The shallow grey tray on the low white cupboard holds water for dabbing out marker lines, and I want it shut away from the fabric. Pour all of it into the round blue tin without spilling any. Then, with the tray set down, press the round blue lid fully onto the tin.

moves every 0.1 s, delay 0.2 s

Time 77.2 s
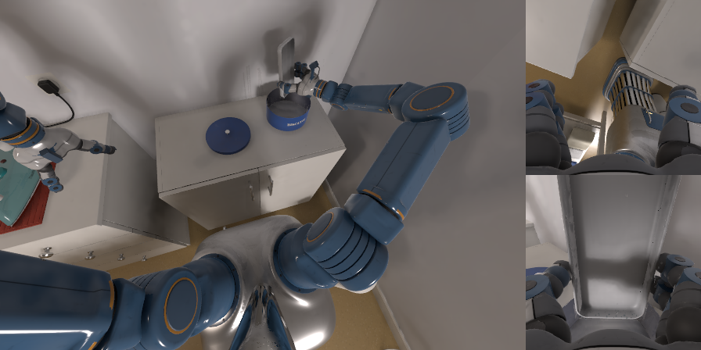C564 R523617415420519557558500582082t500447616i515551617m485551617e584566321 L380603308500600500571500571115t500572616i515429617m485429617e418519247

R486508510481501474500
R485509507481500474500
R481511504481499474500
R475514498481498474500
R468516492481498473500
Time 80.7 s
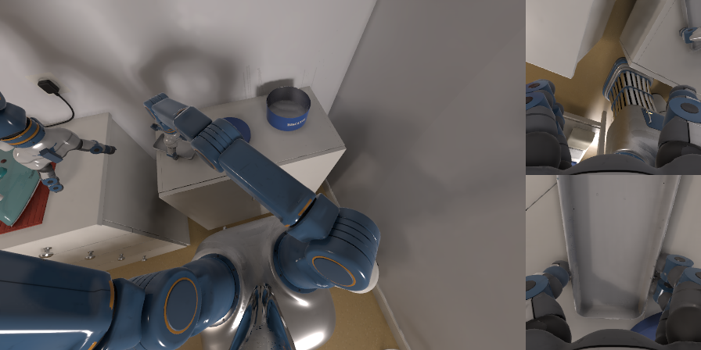C564 R412660363490599503531500595084t500445615i515552617m485551617e473587312 L380603308500600500571500571115t500572616i515429617m485429617e418519247

Rt500499500i500503500m500503500
Rt500495500i500506500m500507500
Rt500493500i500507500m500510500
Rm500511500
Rt500497500m500510500
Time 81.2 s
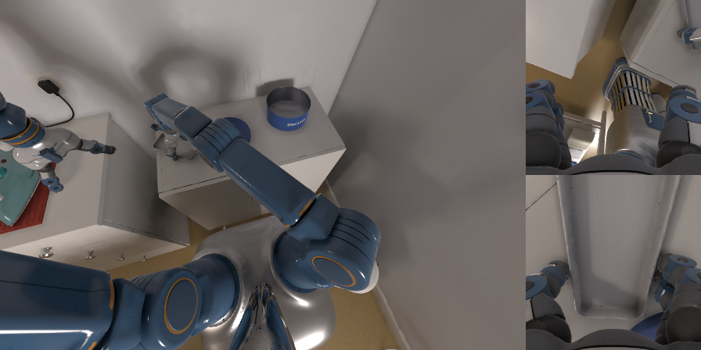C564 R412660363490599503531500595094t500440616i515557617m485556617e473587312 L380603308500600500571500571115t500572616i515429617m485429617e418519247

hold
hold
Rt500501500m500501500
Rm500496500
Rm500495500
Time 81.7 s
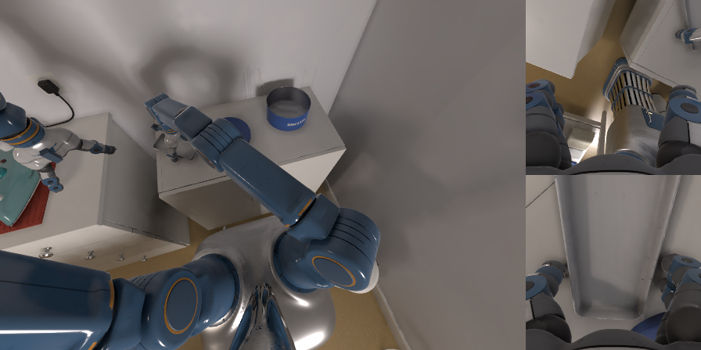C564 R412660363490599503531501595103t500437615i515560617m485566617e473587312 L380603308500600500571500571115t500572616i515429617m485429617e418519247

Rm500495500
R500499499m500496500
R500495499m500496501
R500488500m500498501
R500479500
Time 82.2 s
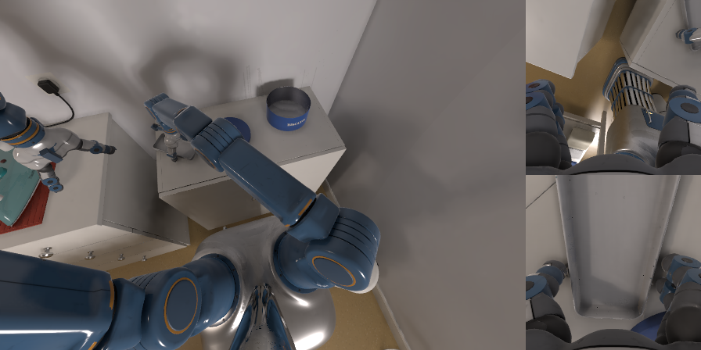C564 R412659363490599503531501595100t500438616i515560617m485561617e473586312 L380603308500600500571500571115t500572616i515429617m485429617e418519247

R500473500t500504500i500497500m500497500
R501470500t500509500i500492500m500491500
R502471500t500513500i500488500m500488500
R506477501t500513499i500488499m500488499
R510485503t500513496i500488497m500488497
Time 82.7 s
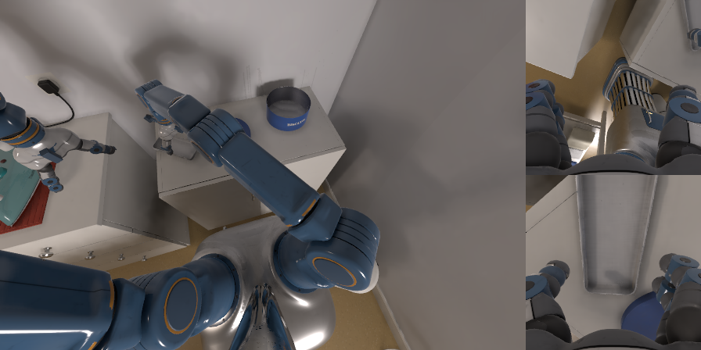C564 R412645364490599503531501595086t500445616i515554617m485553617e474578311 L380603308500600500571500571115t500572616i515429617m485429617e418519247

R515492505t500513494i500488494m500488494
R520498507t500513493i500487493m500487493
R525500508t500512495i500488494m500488494
R528501509t500502500i500499500m500499500
R529501510500500499500t500503498i500497499m500498499e511484503
